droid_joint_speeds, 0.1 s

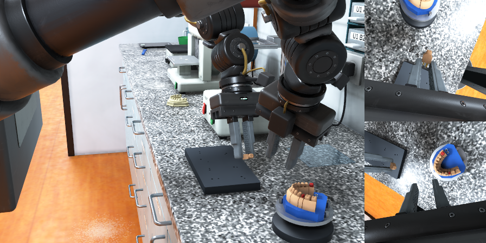R joints 118 22 -121 100 -42 24 -38, 549 -81 145, 3 38 -93, 56 -77 -30, 29. L joints 104 24 -108 101 -49 15 94, 533 56 96, 1 -44 -90, -98 -18 8, 16. Torso joints 718. Camera 246 -691 429, 20 93 -32, 98 -21 0

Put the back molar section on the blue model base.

[0.03, 0.60, -0.05, 0.67, 0.65, -0.30, -1.58, 0.74, -0.27, 0.04, 0.31, 0.43, 0.55, -0.41, -0.18, 1.00, 0.002]
